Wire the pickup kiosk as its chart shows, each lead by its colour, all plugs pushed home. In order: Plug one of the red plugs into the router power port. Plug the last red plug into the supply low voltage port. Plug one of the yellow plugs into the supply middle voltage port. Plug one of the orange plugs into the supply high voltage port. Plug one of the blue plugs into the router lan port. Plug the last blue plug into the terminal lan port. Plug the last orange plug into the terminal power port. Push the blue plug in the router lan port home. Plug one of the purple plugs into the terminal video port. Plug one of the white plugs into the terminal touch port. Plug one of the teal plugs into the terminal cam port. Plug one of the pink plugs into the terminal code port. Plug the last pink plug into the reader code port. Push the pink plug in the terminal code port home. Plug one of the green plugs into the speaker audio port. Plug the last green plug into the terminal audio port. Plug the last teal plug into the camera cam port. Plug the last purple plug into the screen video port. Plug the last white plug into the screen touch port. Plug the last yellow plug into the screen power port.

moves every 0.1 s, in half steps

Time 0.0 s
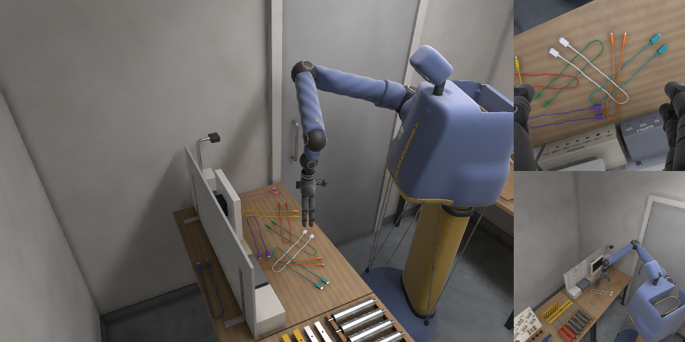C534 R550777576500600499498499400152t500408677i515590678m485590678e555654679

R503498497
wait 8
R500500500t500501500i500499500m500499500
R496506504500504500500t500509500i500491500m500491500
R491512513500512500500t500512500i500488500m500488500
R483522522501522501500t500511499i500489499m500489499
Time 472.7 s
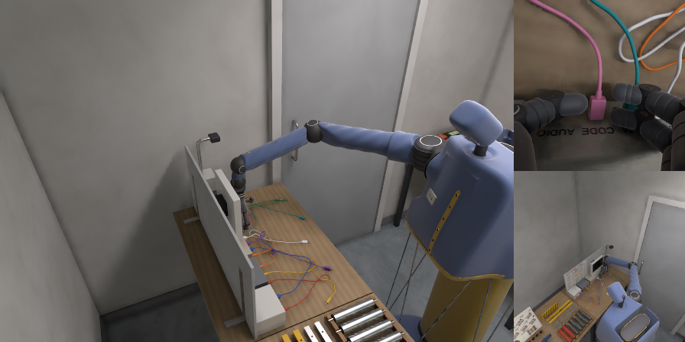C534 R469841618498598478545482413024t500476658i515523660m485523660e571728672

R504502498
R504504498t500504500i500495500m500495500
Rt500503500i500495500m500495500
Rt500498500i500495500m500495500
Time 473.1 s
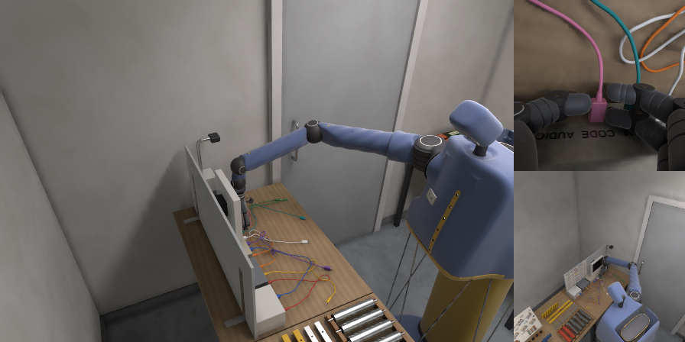C534 R469842618498598478546481413014t500480658i515516660m485517660e571728672

Ri500495500m500501500
R503498497500500500500i500495500m500501500
Ri500495500
Ri500495500
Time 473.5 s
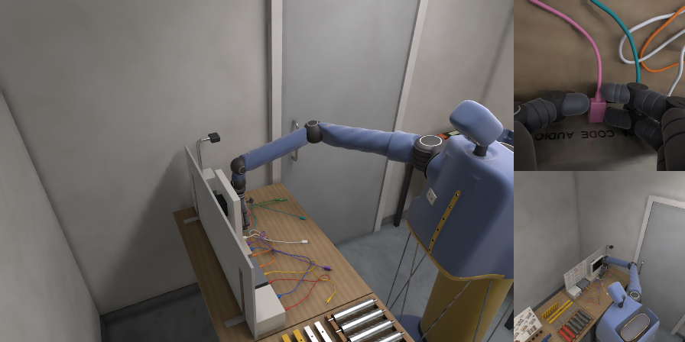C534 R469842618498597478546481413013t500478658i515510660m485517660e571728672

Rt500504499i500498499m500498499
Rt500511496i500494496m500493497
Rt500517492i500489493m500488494
R501496499500500500500t500518491i500487493m500486494
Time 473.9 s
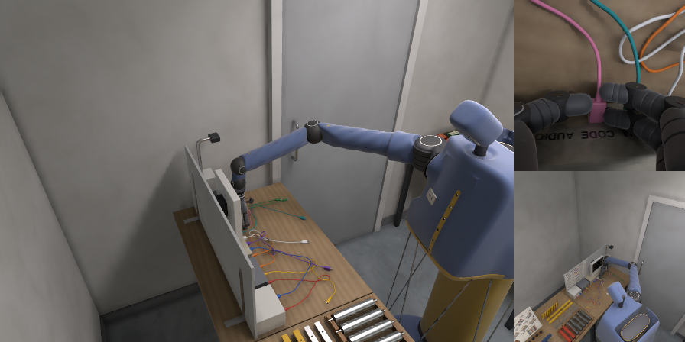C534 R469842618498597478546481413008t500482658i515509660m485515659e571728672

hold
Ri500487492
Rt500517491i500486492m500485493
hold
hold
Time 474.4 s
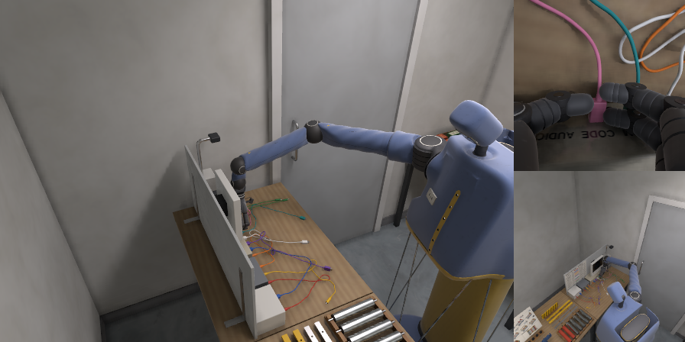C534 R469842618498597478546481413007t500482658i515509660m485515660e571728672

R497498494
R493498493
R488496492
R488498492
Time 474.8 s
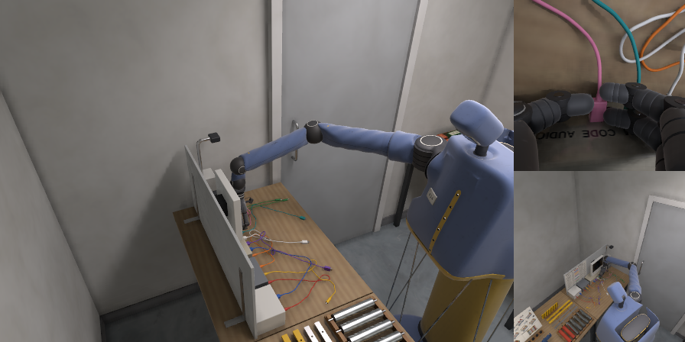C534 R469842618498597478546481413007t500483658i515509660m485516660e570728671

hold
hold
R494498495t500515491i500488493m500486493
R498498496t500506496i500498497m500494497
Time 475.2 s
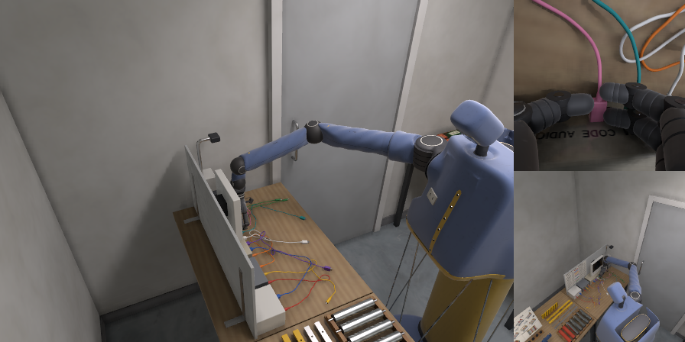C534 R469842618498597478546481413008t500482658i515509660m485516660e570729671

Rt500497500i500509499m500503499
Rt500493501i500513500m500507500
Rt500493502i500513501m500507501
Rt500495501i500507501m500507501
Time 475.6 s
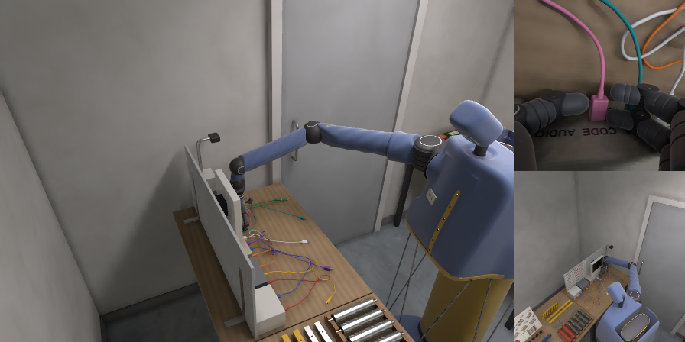C534 R468843617498597477546481413021t500477659i515521660m485519658e570729671

Rt500499500i500502500
Rm500506502
Ri500499500m500505502
Rm500505503
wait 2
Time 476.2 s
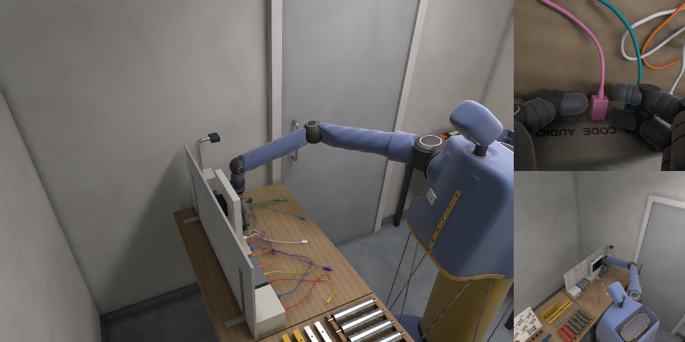C534 R468842617498597477546481413024t500476659i515523660m485523659e570728671

R513480501t500501499m500501501
R526464510t500504498i500497499m500498500
R554458533500494500500t500508496i500494497m500494497
R577462552501484499500t500509496i500493497m500492496e549476559
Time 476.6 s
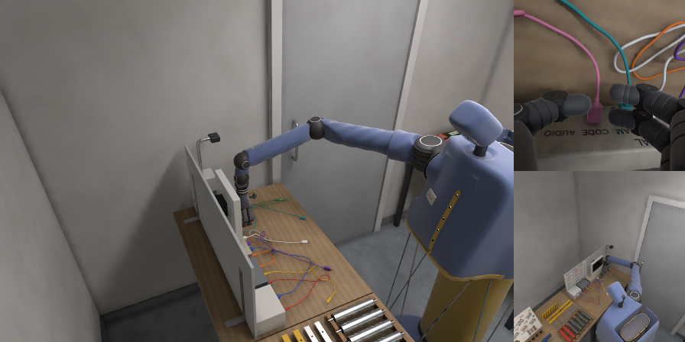C534 R476836622499597478549481415015t500481656i515519658m485520659e575726678

R576472556503466500500t500499501i500500501m500499500
R560482547503450500500t500495503i500503502m500502502
R548492542503440500500e503474508
R541494538503436500500i500502501e497464500
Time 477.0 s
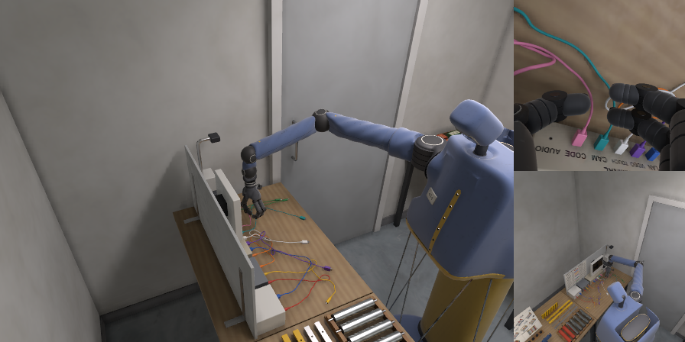C534 R487833631504598480573483434019t500479658i515520659m485520659e582720686

R537492540504436501500e496454496
R536492541504438501500e493456496
R533492541504436501500e493468496
R530496541503436503500e497480497
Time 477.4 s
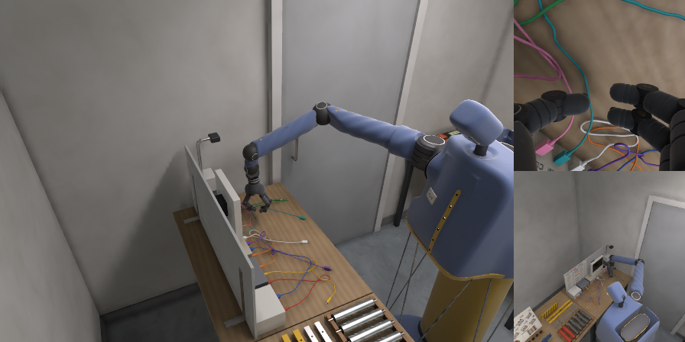C534 R495832642511598487597486480020t500478658i515520660m485520660e583710687

R527498539503436503500
R526496537503436503500
R527498536503434503500
R526496537502436504500
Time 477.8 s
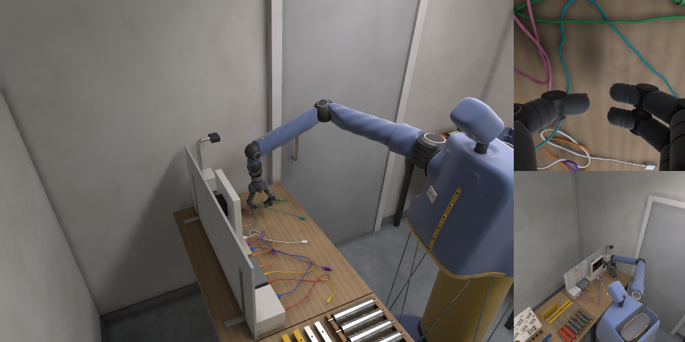C534 R500832650513599494595489528020t500478658i515520660m485520660e585707689

R526496537502436504500
R527496539500436503500
R526496537499436504500e516488512
R527498539499436504500
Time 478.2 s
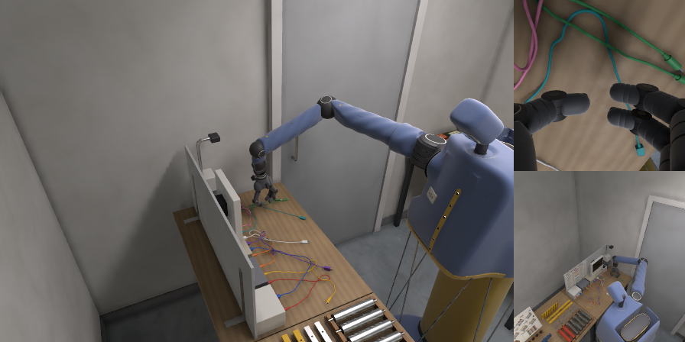C534 R505833659512599500572492569020t500478658i515520660m485520660e590704693

R527496539499436504500
R529494540499436504500
R530496541497436503500
R531498543497436503500
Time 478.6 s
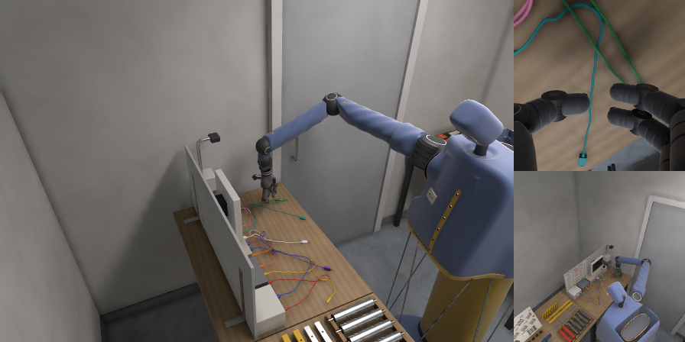C534 R510832667509600503538494592020t500478658i515520660m485520660e598703699

R530498547497438503500
R532496548499440501500
R533496550499444501500
R533496547497450500500
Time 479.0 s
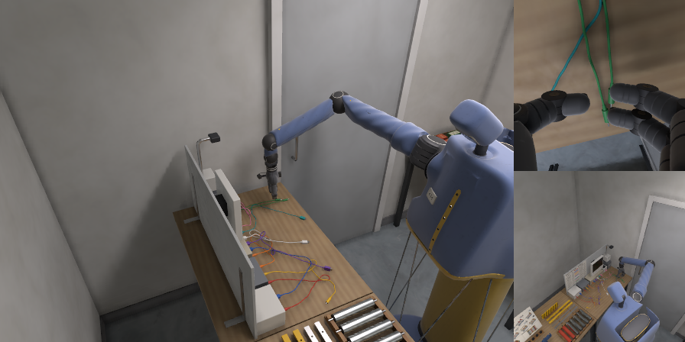C534 R518832679505600504489496599020t500478658i515520660m485520660e608704706

R526496537497466500500
R517498523499480501500
R510498509500490500500
R504496501
